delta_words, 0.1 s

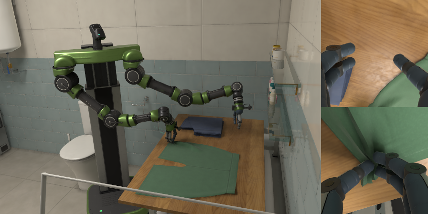R 32 891 1686, 1 100 0, -62 1 -78, 0, tips 0 -9 145, 12 6 147, -12 6 146. L 468 781 1665, 0 100 0, -6 0 -100, 55, tips 0 37 146, 12 -35 147, -12 -35 147. Base. Camera 909, -2 35 93, 100 5 0

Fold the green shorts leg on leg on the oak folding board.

R left 1 down 1 tipaway 0t500526484i500478488m500479489 L left 2 near 4 open 1t500500500i500500500m500500500 B500500500
